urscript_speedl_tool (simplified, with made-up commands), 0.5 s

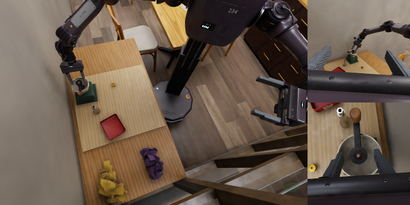R -367 850 484, 14 87 -48, -96 0 -28, 60. L 368 390 207, -93 7 36, 35 -7 93, 110. Base. Camera 1852, 10 91 39, 99 -11 0

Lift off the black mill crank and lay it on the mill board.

right: speedl(in_tool([0.000, -0.001, 0.008, 0.00, 0.00, 0.00]), a=5)
right: rq_move(208)
left: speedl(in_tool([0.000, 0.001, 0.000, 0.00, 0.00, 0.00]), a=5)
left: rq_move(0)
set_base([0.000, 0.000, 0.000])
